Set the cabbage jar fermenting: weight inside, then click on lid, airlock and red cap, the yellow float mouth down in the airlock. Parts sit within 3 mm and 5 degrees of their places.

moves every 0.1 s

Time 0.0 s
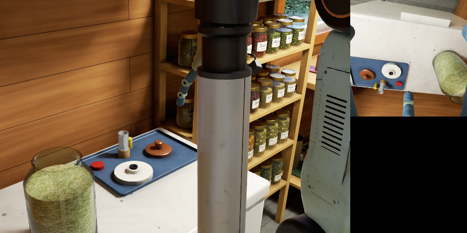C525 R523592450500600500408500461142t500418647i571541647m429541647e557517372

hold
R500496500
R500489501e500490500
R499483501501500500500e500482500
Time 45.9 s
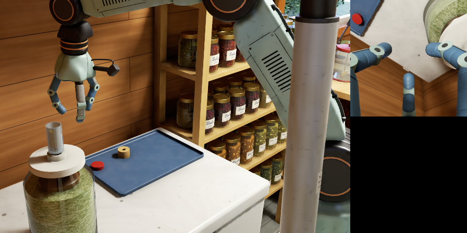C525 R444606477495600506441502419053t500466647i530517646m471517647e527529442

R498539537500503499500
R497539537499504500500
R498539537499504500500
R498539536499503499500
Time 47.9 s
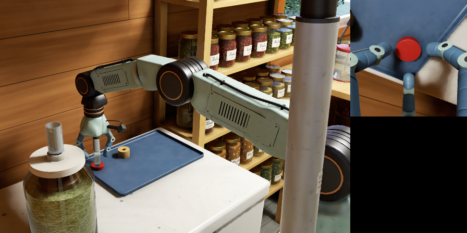C525 R443670531500600500428500430053t500466647i530517646m471517647e507585478

R500512500
R500516500
R500515500
R500510500
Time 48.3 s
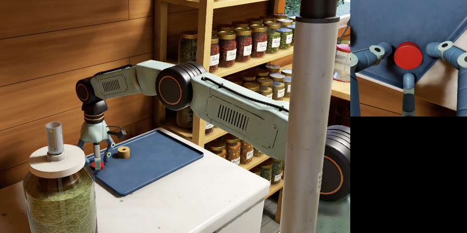C525 R443675531500600500428500430053t500466647i530517646m471517647e507588478

R500504500
R500501500
Rm499500500
hold
Rt500505500i491495500m507495500
Rm509495500
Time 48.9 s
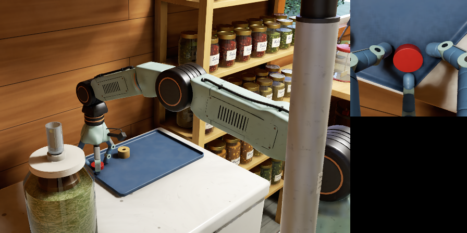C525 R443676531500600500428500430051t500467647i528517646m471517647e507589478

Rt500505500i495497500m504497500
Rt500505500i496498500m504497500
Rt500501500i500499500m501499500
Rt500515494i481488491m520488490
Rt500529484i465479474m536479474
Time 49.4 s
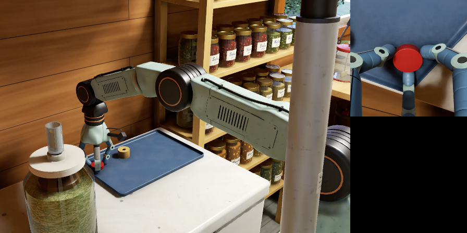C525 R443676531500600500428500430037t500472647i522513646m478513646e507589478

Rt500537477i458476463m542476463
R500495499t500535479i459477466m540477466
R500485498t500535479i459477465m541476465
R501473491t500536478i458476463m542475463
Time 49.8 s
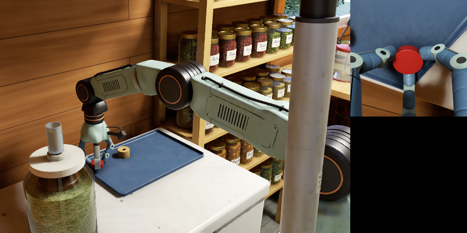C525 R443675531500600500428500430033t500474645i520512645m480513645e507587478

R503464481t500536477i458475462m542474462
R504457472
R505455467
R505456465
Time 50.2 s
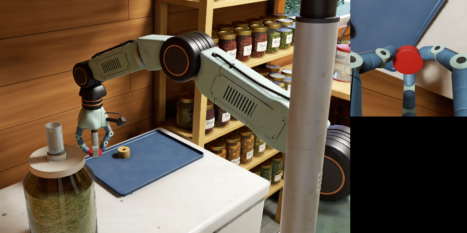C525 R444659522500600500428500430033t500475645i521512645m480513645e510565471

R505457465
R506458465
R506458464
R505457464
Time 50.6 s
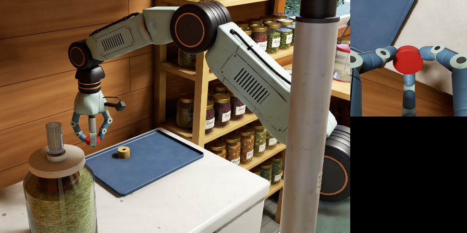C525 R446638504500600501428500430033t500475645i521512645m480513645e515547460

R505457464
R505458464i457476462
R505458464
R505458464
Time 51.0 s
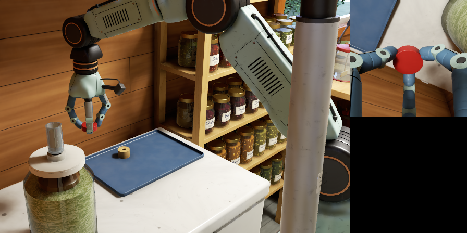C525 R448620489500600501428500430033t500475645i520513645m480513645e522535450

R504459463
R502460462499500500500
R500461460
R496464458
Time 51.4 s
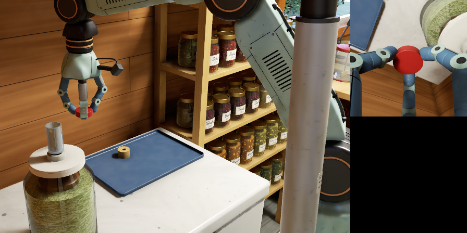C525 R449602472500600500428500430033t500475645i520513645m479513645e529527441

R491468455
R486477454
R481488456
R481499464
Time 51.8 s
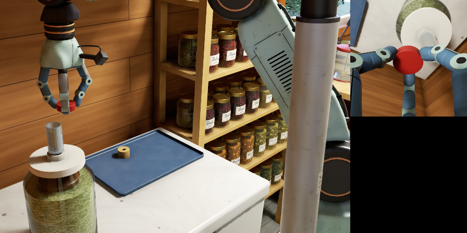C525 R442592453500600501428500430033t500475645i520513645m479513645e527526434

R486508476
R493510488
R498506496
hold
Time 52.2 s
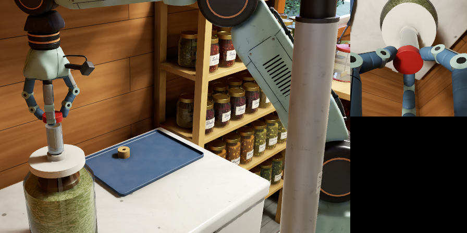C525 R438595446500600500428500430033t500475645i520513645m479513645e524528432

hold
R500502500
R501505499
R501507499
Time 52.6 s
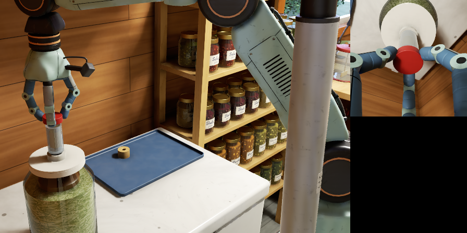C525 R438595446500600500428500430033t500475645i520513645m479513645e524528432

R500508500
R500509500
R500509500
R500508500
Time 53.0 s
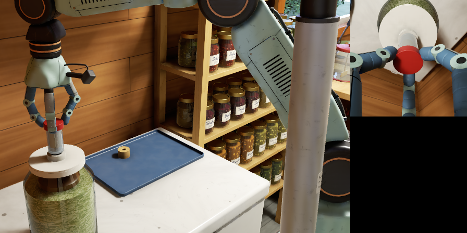C525 R438599446500600500428500430033t500475645i520513645m479513645e524528432

R500507500
R500508501
R499510501
R499512500
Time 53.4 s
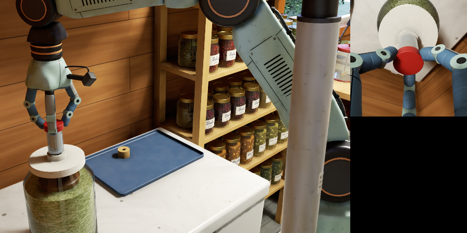C525 R439600446499600500428500430033t500475644i520513645m479514645e524528432

R499513500
hold
hold
R499506500
R500500500
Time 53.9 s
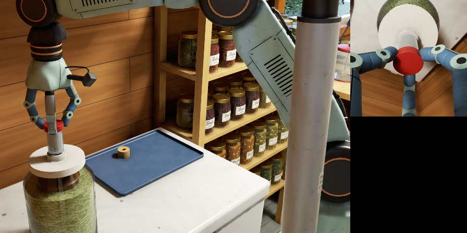C525 R439600446499600500428500430033t500475644i520513644m479514645e524528432

R500499500
R500498501
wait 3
R500499500t500519491i475485485m525484485
Rt500499500i499500500m501500500
Rt500498500i501501500m499501500
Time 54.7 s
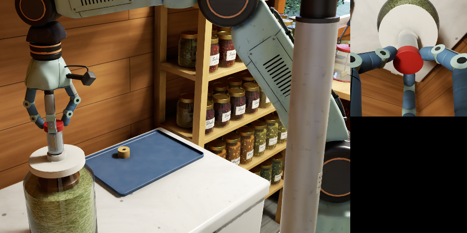C525 R438600446500600500428500430035t500474645i521513645m479514646e524528432

R500498500t500497500i503502500m497502500
R501488500t500490501i510505500m490505500
R503476500t500487501i512506500m488506500
R516471497t500491502i510505501m491504501
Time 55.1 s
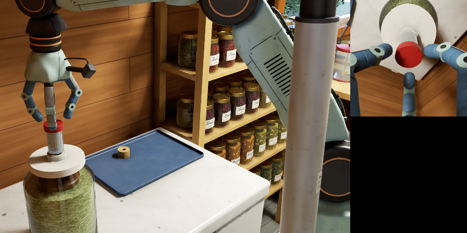C525 R439594446500600500428500430054t500465646i529518646m470518646e525528432

R530473494t500497501i505502501
R540482492i501500501
R543492492
R535497494
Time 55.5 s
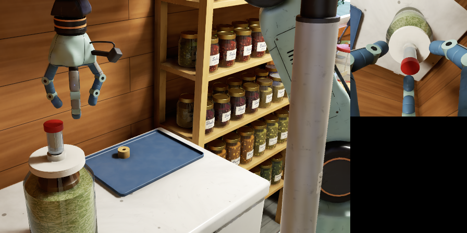C525 R454586442499600500428500430062t500461647i534520647m466520647e540518429

R523499496
R511500498
R503500499t500499500
hold
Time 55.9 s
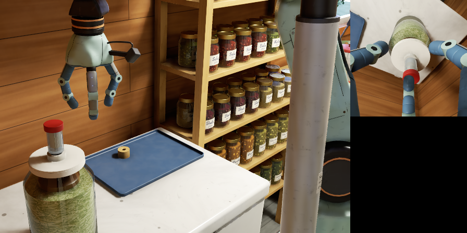C525 R461586441499600500428500430062t500462647i534520647m466520647e546516428

hold
hold
hold
hold
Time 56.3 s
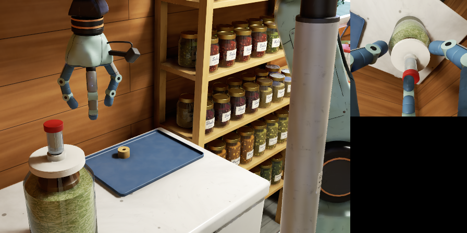C525 R461586441500600500428500430063t500461647i534520647m466520647e546516428

hold
hold
hold
hold
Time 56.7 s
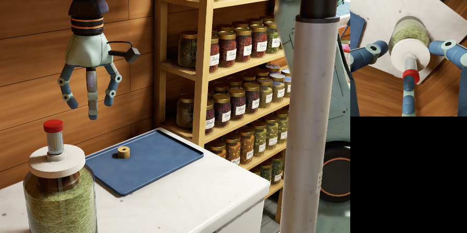C525 R461586441500600500428500430063t500461647i534520647m466520647e546516428

done
